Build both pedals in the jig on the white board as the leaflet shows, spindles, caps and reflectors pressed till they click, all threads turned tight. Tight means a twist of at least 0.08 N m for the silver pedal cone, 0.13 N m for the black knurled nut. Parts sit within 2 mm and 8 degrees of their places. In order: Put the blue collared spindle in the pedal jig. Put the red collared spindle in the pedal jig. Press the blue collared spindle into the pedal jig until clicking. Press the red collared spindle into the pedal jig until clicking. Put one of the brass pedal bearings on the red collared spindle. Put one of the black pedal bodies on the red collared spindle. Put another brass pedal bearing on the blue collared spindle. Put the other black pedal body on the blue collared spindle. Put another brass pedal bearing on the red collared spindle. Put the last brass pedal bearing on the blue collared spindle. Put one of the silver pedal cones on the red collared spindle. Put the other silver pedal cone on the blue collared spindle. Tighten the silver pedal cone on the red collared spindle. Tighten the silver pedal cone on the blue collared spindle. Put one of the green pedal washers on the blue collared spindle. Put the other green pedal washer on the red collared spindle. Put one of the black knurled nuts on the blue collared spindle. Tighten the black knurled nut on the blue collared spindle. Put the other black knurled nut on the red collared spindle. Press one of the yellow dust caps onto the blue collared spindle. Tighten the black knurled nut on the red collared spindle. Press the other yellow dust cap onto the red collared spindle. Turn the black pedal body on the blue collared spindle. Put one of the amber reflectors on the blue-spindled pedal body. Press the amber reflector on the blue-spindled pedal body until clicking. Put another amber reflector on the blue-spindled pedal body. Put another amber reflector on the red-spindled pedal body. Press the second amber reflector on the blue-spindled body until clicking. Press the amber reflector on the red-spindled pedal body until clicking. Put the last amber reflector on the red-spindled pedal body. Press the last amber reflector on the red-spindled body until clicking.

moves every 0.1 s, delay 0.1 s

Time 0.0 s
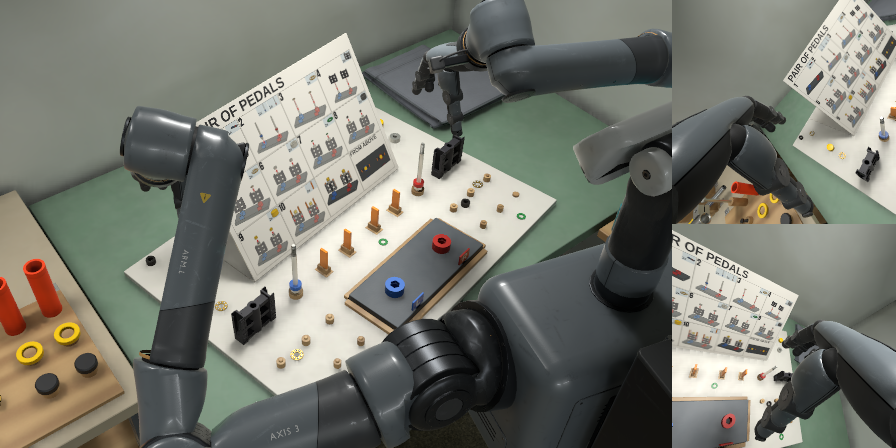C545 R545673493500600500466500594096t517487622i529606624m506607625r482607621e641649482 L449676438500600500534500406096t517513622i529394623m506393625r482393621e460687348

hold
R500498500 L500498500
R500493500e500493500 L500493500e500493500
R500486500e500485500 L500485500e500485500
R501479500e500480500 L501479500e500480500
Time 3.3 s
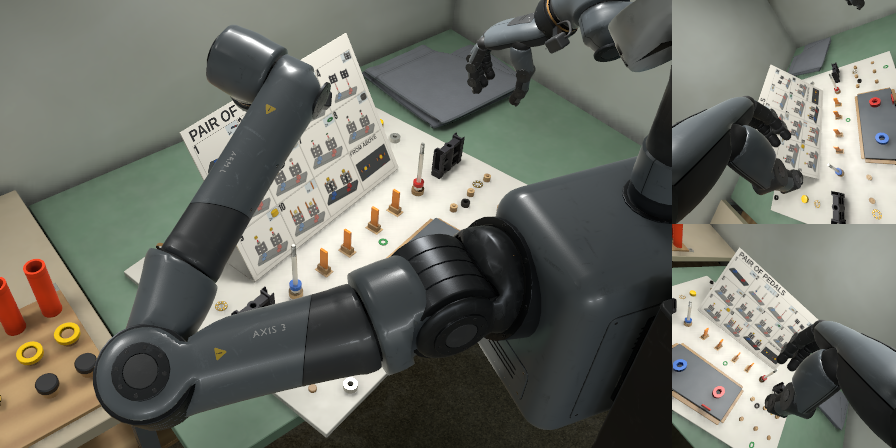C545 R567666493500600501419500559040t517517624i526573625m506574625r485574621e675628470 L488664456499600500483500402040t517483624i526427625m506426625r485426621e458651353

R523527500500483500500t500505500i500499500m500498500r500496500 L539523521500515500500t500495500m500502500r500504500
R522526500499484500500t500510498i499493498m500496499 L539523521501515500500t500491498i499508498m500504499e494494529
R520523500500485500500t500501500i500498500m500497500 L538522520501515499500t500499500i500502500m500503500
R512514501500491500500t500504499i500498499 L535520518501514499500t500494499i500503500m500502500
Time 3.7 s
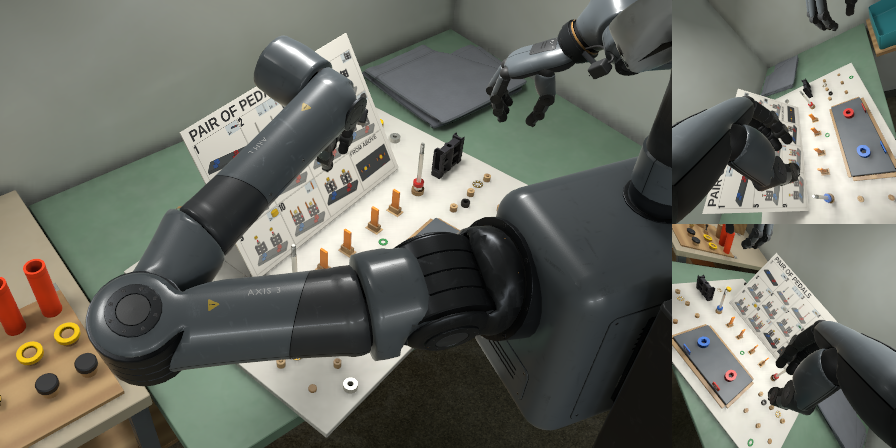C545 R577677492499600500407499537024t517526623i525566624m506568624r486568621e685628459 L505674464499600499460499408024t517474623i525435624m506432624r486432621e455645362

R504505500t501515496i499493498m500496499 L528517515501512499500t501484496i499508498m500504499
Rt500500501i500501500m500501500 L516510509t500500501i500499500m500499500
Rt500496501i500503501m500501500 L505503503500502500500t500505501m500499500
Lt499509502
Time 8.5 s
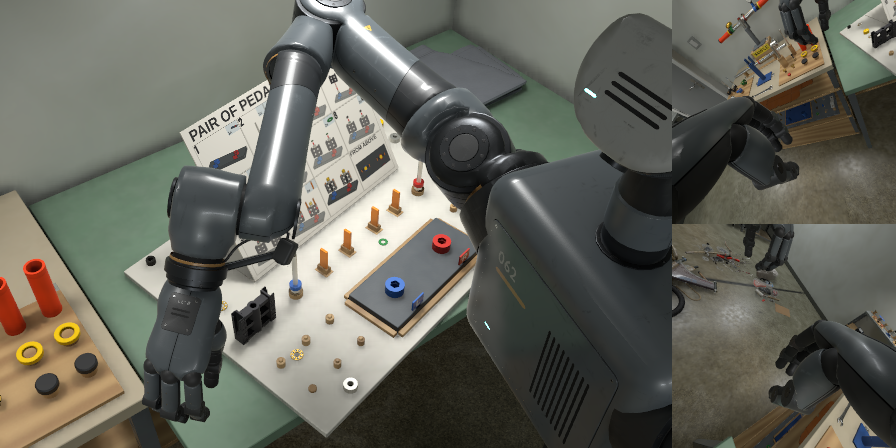C545 R465680368500600500469500405024t517526623i525567624m506567624r486568621e500627476 L488680304500600500585500448025t517474624i525433624m506433624r486432621e583652245

L501499502 B478501465
R503498503500501501500 B469502452
B462502443
B456503438
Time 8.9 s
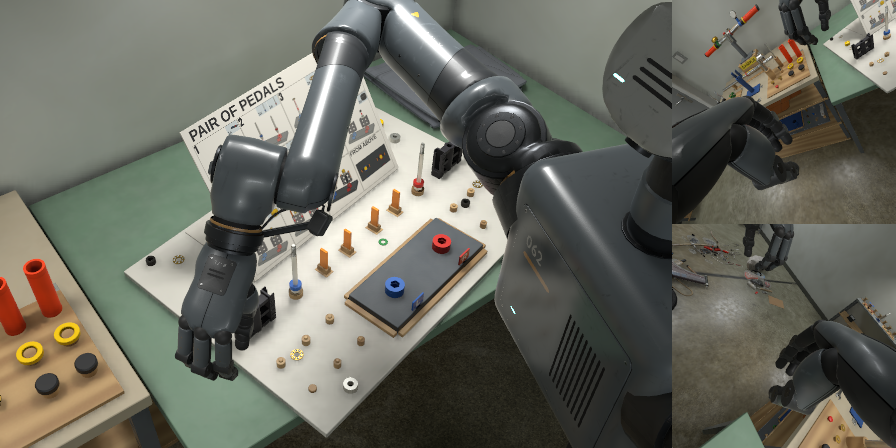C545 R474680384500600500458500409024t517526623i525567624m506567624r486568621e518627486 L491680319501600500579499439025t517474624i525433624m506433624r486432621e579652248

R502499500 B451503431
L501500500 B449504425
B447504424
B447504424
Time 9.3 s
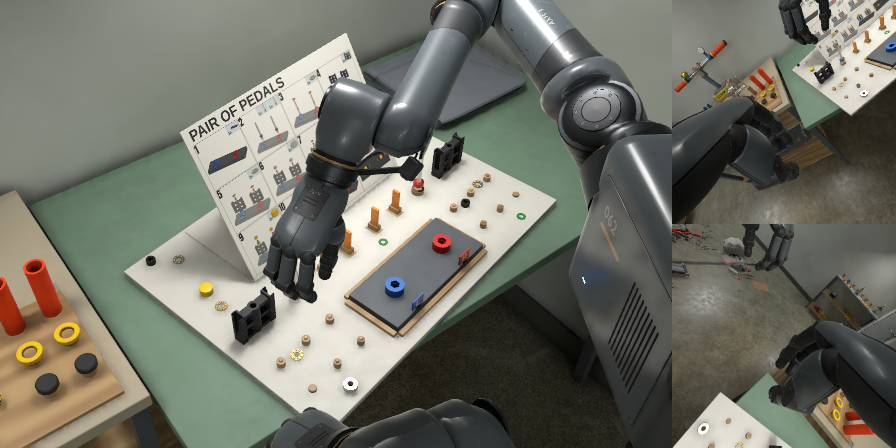C545 R500680413500600500440500420024t517526623i525567624m506567624r486568621e562627502 L501680346500600500564500423025t517474624i525433624m506433624r486432621e572652257

B448504427
B452504431
B456503438
L498501498 B461502447
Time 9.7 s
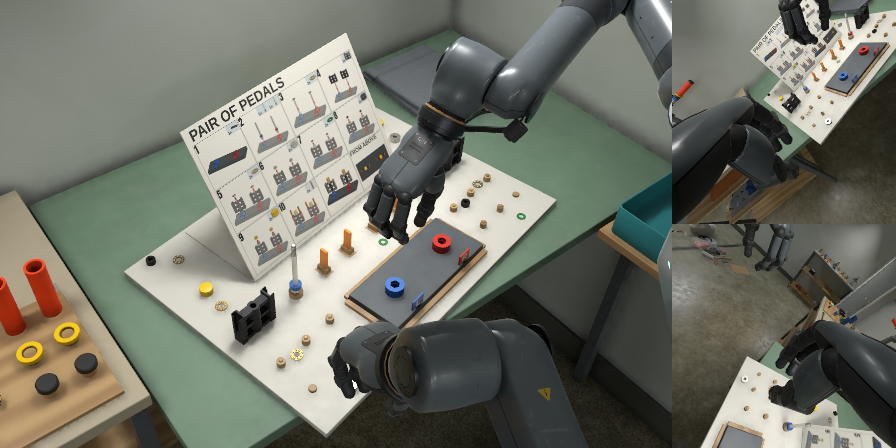C545 R532680436499600500424499436024t517526623i525567624m506567624r486568621e613627509 L519680370500600499546499411025t517474624i525433624m506433624r486432621e567653268

L498501498 B468502456
B476501465
B484501477
R497501500 L497501499 B493501490
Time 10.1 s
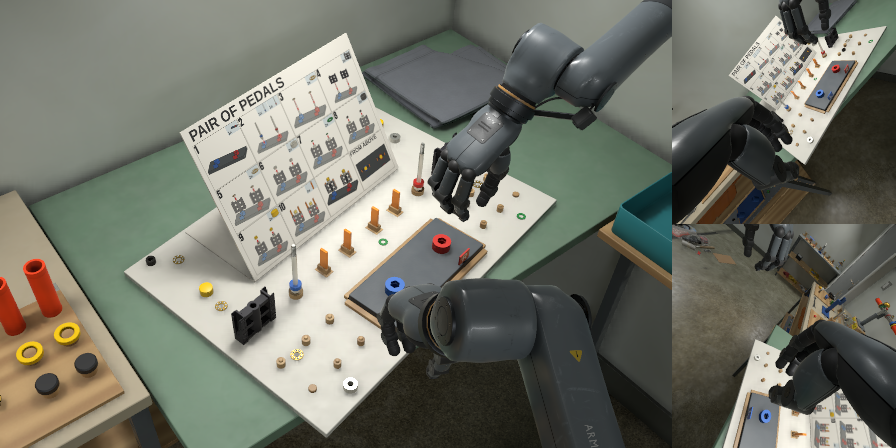C545 R552680445499600500416499446024t517526623i525567624m506567624r486568621e646627508 L531680381500600500534500406025t517474624i525433624m506433624r486432621e566652275

R496501499 B503501491
L497501499 B514501479
L497501501 B526500459
R498502503 B536499440
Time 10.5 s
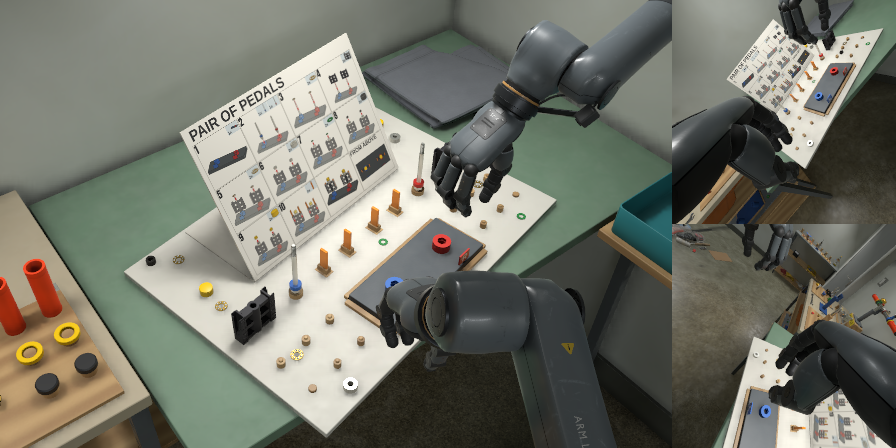C545 R552679448499600500414500448024t517526623i525567624m506567624r486568621e648627508 L529679385500600500531500405025t517474624i525433624m506433624r486432621e563652277

R499502505 L498501506 B543497428
R499502505 B546497425
B547497426
B543497432
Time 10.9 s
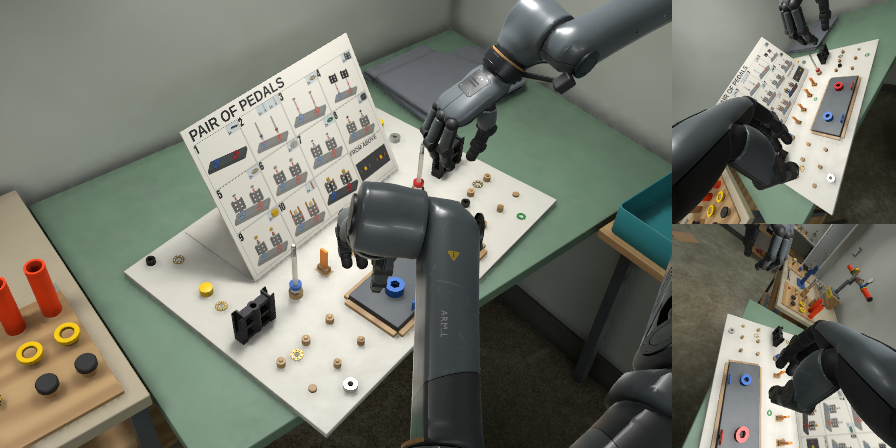C545 R550680475500600500406500466024t517526623i525567624m506567624r486568621e657627513 L515680417500600499512499401025t517474624i525433624m506433624r486432621e530652302

B537497440
B530498454
B519499472
L501499497
